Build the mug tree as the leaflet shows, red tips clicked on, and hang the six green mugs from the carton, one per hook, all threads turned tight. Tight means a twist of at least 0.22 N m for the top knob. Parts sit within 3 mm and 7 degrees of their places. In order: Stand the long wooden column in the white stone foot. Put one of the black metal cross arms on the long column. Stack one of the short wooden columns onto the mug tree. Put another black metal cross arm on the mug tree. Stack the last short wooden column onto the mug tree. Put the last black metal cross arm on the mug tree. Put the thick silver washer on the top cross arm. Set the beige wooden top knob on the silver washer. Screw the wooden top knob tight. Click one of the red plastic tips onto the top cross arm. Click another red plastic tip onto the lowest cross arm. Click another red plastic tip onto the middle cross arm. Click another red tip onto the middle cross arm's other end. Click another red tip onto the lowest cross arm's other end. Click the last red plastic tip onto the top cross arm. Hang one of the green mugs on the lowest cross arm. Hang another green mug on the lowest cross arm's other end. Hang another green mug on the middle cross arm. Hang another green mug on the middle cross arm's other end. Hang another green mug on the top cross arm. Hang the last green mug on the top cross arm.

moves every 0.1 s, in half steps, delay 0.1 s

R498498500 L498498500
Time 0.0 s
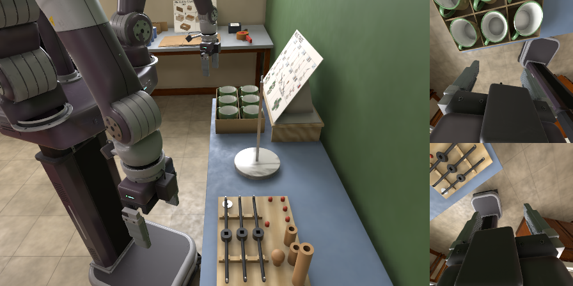C537 R472611332499600500463500407094e441495354 L493615540500600500463501407094e467500510

R498494500 L498494500
R498482500e500484500 L498482500e500484500
R498466500e500468500 L498464500e500466500
R498454498e498456500 L498450500e498454498
R496448499e495452503 L496446499e497452495
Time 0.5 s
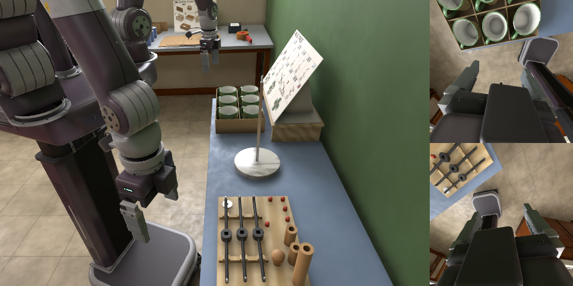C537 R472606332499600500463500407094e441492354 L494609540500600501463501407094e467497510

R496452499e498454502 L496452499e498456498
R498456500e500458500 L498456500e500458500
R498460500e502460498 L498460500e502460502
R498456500e500458500 L498456500e500458500
R498458500e500458500 L498456500e500458500
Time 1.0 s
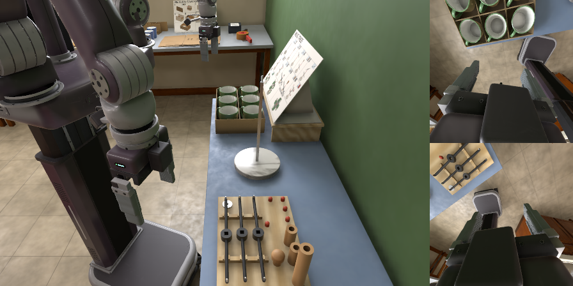C537 R472594332499600500463500407094e440480355 L493597540500600500463501407094e467485509

R498460500e500460498 L498458500e502460500
R496468499e505464495 L496468497e505464505
R498482500e505478495 L498482500e505478505
R498496500 L498496500
hold
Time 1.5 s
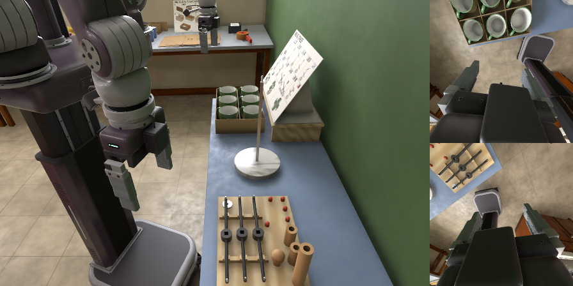C537 R472587332499600500463500407094e441470354 L493590540500600500463500407094e468475510

hold
hold
hold
B506504506
B518511517
B530520529
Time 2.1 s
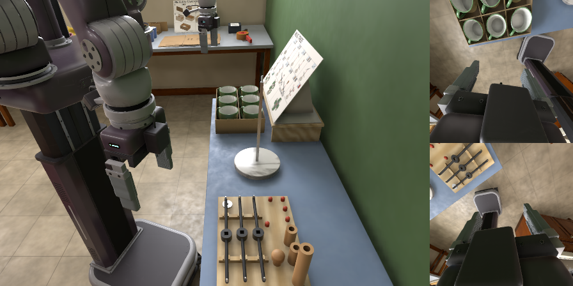C537 R473586332500600500464500407094e442470354 L493590541501600501463501407094e468476511

B539527537
B543530541
B541528539
B533522532
B519513519
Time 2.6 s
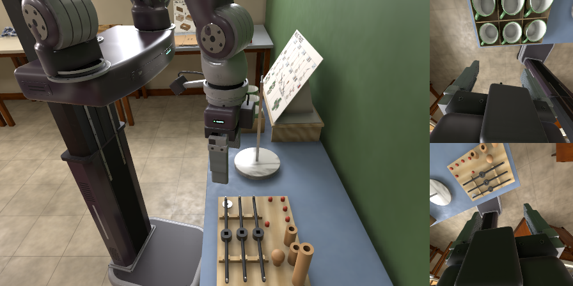C537 R506587346499600500475500403094e475470366 L502590556500600501474501403094e480476524

hold
hold
hold
hold
hold
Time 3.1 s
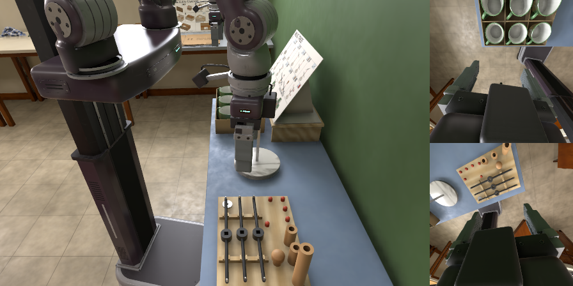C537 R515586352500600500479500402094e482470369 L502589561501600501479501402094e482475528

hold
hold
hold
hold
hold
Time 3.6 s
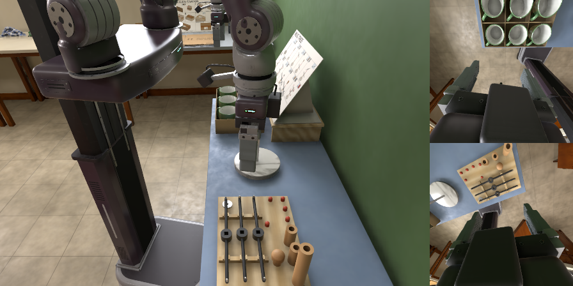C537 R518587353499600500479500402094e483470369 L504590562500600500479500402094e483476528

hold
Re498500500 Le506492509
hold
hold
hold
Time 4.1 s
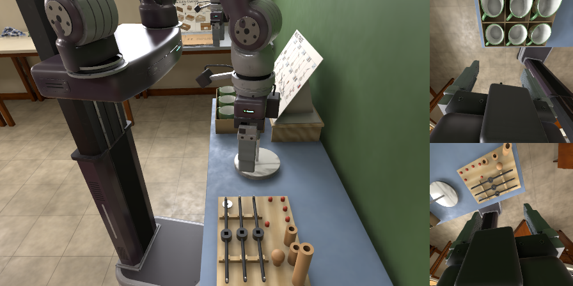C537 R517586353499600500479500402094e483470369 L503590562500600501479501402094e484474529

R506520491495502493460 L503500476507500497460
R520544482491506484460 L514500454514498493460
R535570471487508473460 L525500428520498484460
R543584462485510464484e515530487 L529502410523500478460e513474448
R542584464485510462500 L530500408518504473468
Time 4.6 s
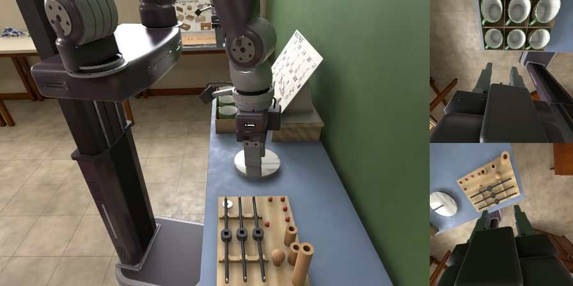C537 R521595350510599494476497403054e486476367 L507591554506599509480510403039e484472522

R539578469487508463500 L529498412512506470500
R539578471488508461500 L532500407505508466500
R546586467488510452500 L536498395495512458500
R549592463486510448500 L541490382482516451500
R546588467486508450500 L541484372468520446500
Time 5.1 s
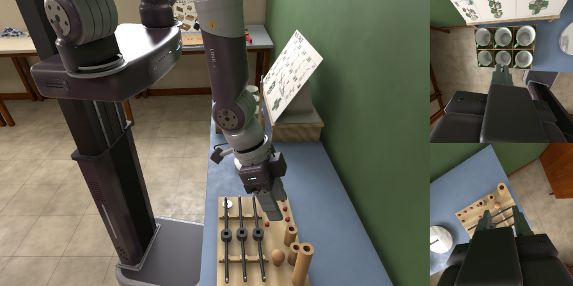C537 R533618341542589481466496406048e494499360 L515591529534592518480526405004e488469513

R538574473488506459500e543620460 L536478375460520447500e505520517
R526552483493504474500 L532474388457520452500e512544531
R512534492 L528474408462518459500e520548541
R507512497 L517480438469514471500e519542537
L508488463479508481500
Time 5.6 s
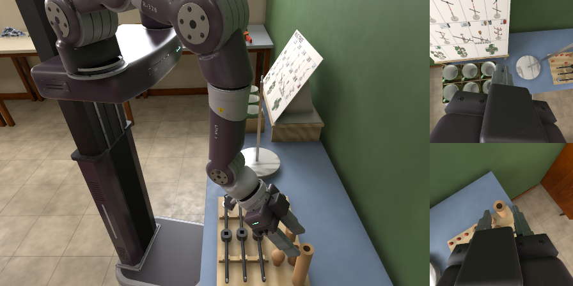C537 R543635335564572473461500408048e501524353 L525585499569571484472507404004e492477516

L501492484490504490500
hold
hold
hold
R509520498
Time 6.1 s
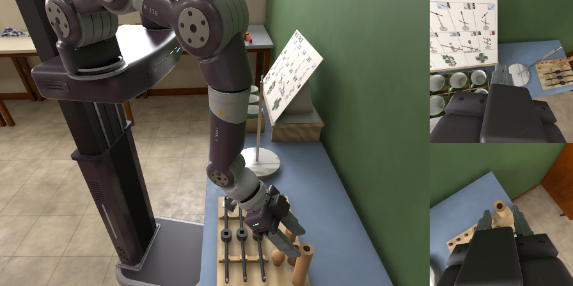C537 R543636335564572473461500408048e501525353 L526584494574563476468500405004e493481519

R519544496 L498500500
R524556493500502500500
R526554491
R522544492
R516532493 L498498502
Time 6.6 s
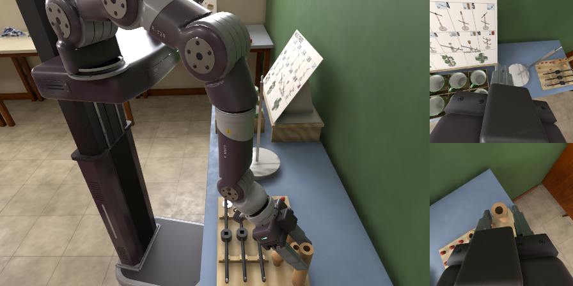C537 R548647334564572473460500408048e502536354 L526584494574563475468500405004e494481519

R507518497
R500504500500500500470
hold
hold
hold
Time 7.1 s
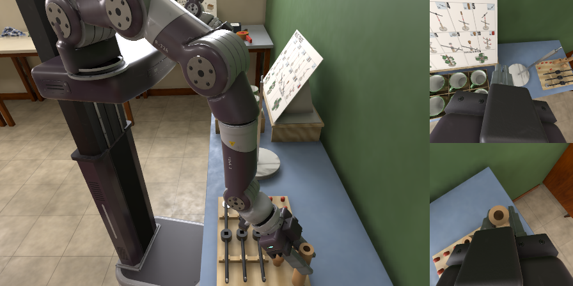C537 R550651333564572473460500408031e502541355 L526584494574563475468500405004e494481519

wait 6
R498474500
R498448502500498500500
R498426512500494500500
R496418528500488502500
R497412553499478504500
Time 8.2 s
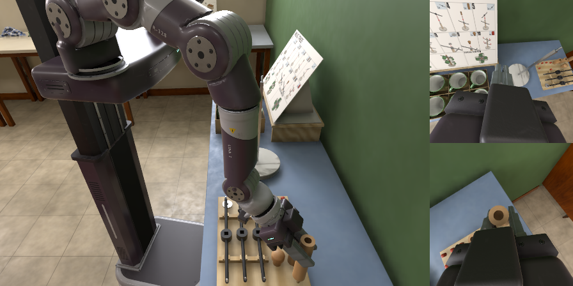C537 R550642334564572474462500407031e503532354 L526584494574563476468500405004e494481519

R497408575501472506500
R495410591503470505500
R493418601505468505500
R494420607505468503500
R492424607505470503500
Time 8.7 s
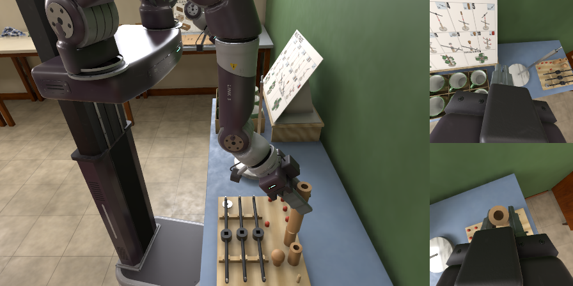C537 R549622351565575487481499402031e503507363 L526584494574563475468500405004e494481519

R492424607505470503500
R492424609505468503500
R490424608506468501500
R490424608504470499500
R488424606504470499500
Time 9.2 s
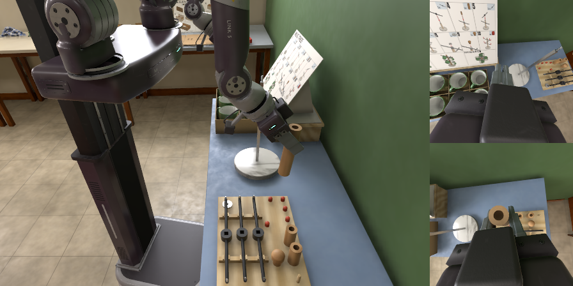C537 R547600381563577510511503401031e498486378 L526584494574563475468500405004e494481519

R488424608504470499500
R486426607504470499500
R485424609503470496500
R486424607503470496500
R483424609503470495500
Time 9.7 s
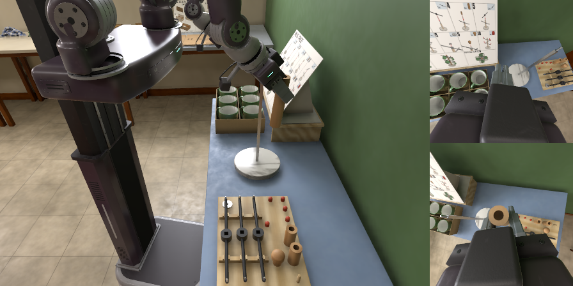C537 R544580409560576527536505407031e487470393 L526584494574563475468500405004e494481519

R484424607503470495500
R482426607502470492500
R482434605502470492500
R482446596501472494500
R486466575499476496500
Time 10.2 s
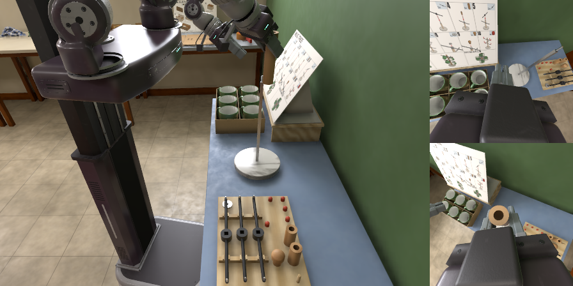C537 R540562437555572542559502419031e474460403 L526584494574563475468500405004e494481519

R489488553498480498500
R494510529
R496522509500496500500
R498518500
hold
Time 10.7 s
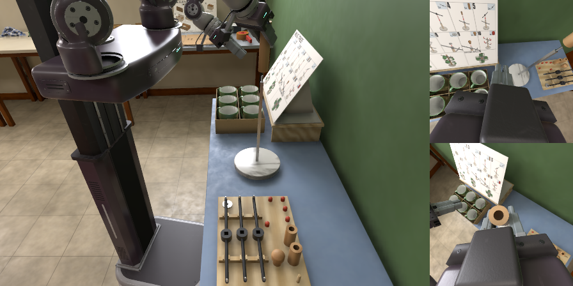C537 R538561450550572548569500428031e474460407 L526584494574563475468500405004e494481519

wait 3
R496498497
hold
R496498497
hold
R496498497
hold
hold
R496500499
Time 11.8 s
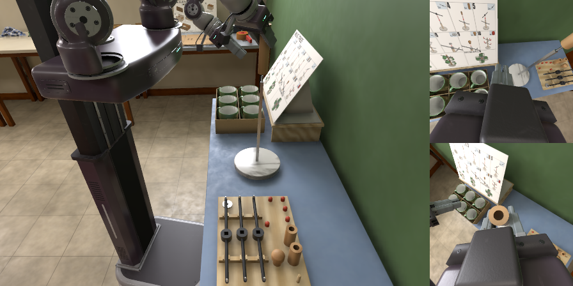C537 R538561450550572548569500428031e474461407 L526584494574563475468500405004e494481519

R496502499
R496504499
R498508498
R498510498
R498510498
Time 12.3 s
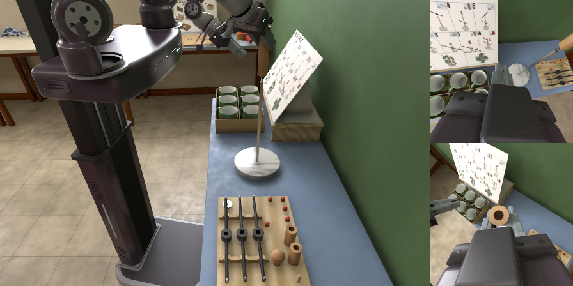C537 R538563450550572548569500428031e475462408 L526584494574563475468500405004e494481519

R496510497
R496510497
R496510497
R498510498
R498510498
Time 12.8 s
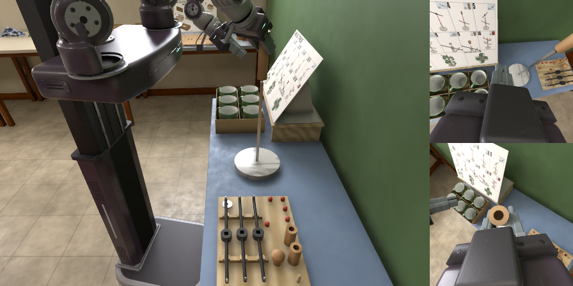C537 R538566450550572548569500428031e477463408 L526584494574563475468500405004e494481519

R496510497
R496508497
R498508498
R498508498
R496508497
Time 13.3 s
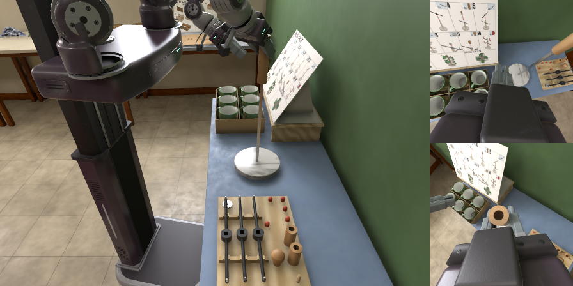C537 R538569450550572548569500428031e479465409 L526584494574563475468500405004e494481519

R496508499
R496506499
R496504497
hold
R498498498
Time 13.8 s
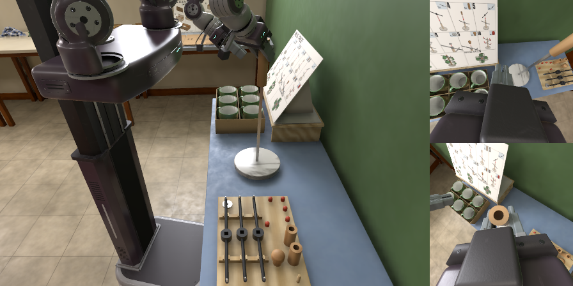C537 R538571450550572548569500428031e481467410 L526584494574563475468500405004e494481519

hold
R498504498
R498528498
R498554498
R498576498e553558521
R498590498e559570523
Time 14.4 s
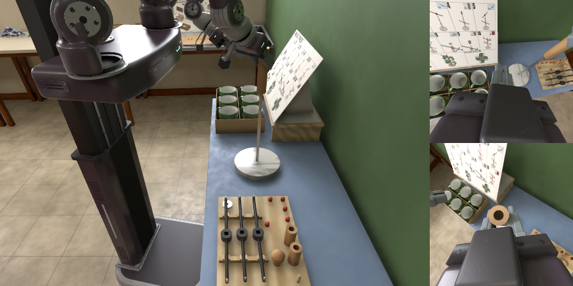C537 R538579450550572548570500428031e485471411 L526584494574563475468500405004e494481519

R498598498e559582523
R498598498
R498600498
R498602498
R500598500500500500500
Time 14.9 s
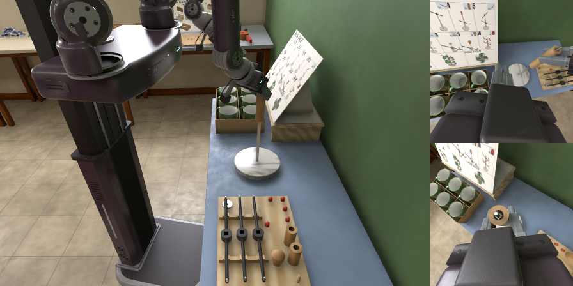C537 R538605450550572549570500428031e499492417 L526584494574563476468500405004e494481519

R500598500
R498598498
R498598498
R500596500
R500592498
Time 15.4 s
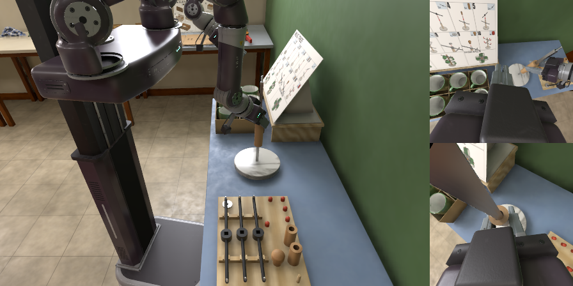C537 R537632450550571549570501428031e506518420 L526584494574563476468500405004e494481519

R500578498
R500558498
R500536500
R500520500
R500508500
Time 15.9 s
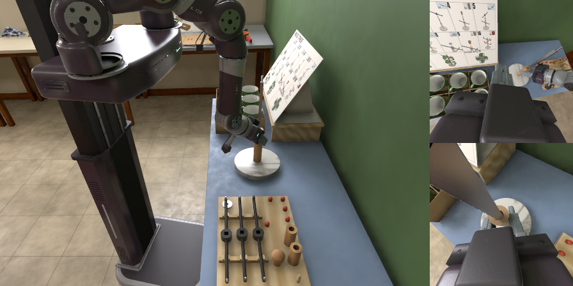C537 R537648450550571549570500428031e506537420 L526584494574563475468500405004e494481519

hold
hold
R500500498500500500500
hold
hold
